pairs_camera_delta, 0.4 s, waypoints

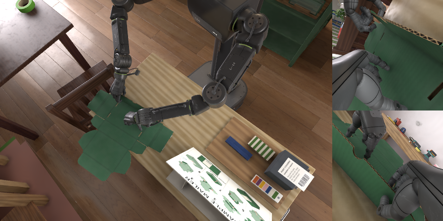R -229 -59 1177, 2 59 81, -36 76 -54, 8, tips 14 24 90, 15 53 92, 5 36 63, -8 34 56, -18 33 50. L -164 68 1139, -9 58 81, 78 54 -31, 51, tips 14 7 103, 17 -77 107, 5 -37 62, -8 -33 56, -18 -33 50. Base. Camera 1071, -11 -38 -92

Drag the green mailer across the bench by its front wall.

R: position x=+1 y=-4 z=+3 rotation rx=+2.0 ry=+0.6 rz=-0.5 grip=+1 thumb thumb_x=+0 thumb_y=-4 thumb_z=+0 index index_x=+1 index_y=-8 index_z=+0 middle middle_x=+0 middle_y=-1 middle_z=+0 ring ring_x=+0 ring_y=+0 ring_z=-1 little little_x=+0 little_y=+0 little_z=+0 | L: position x=+8 y=-44 z=+18 rotation rx=+13.9 ry=+7.9 rz=-9.6 grip=+9 thumb thumb_x=-1 thumb_y=+4 thumb_z=+1 index index_x=-4 index_y=-11 index_z=-2 middle middle_x=+0 middle_y=+0 middle_z=+0 ring ring_x=+0 ring_y=+0 ring_z=+0 little little_x=+0 little_y=+0 little_z=+1 | base forward=+0 left=+0 turn_left=+0.0
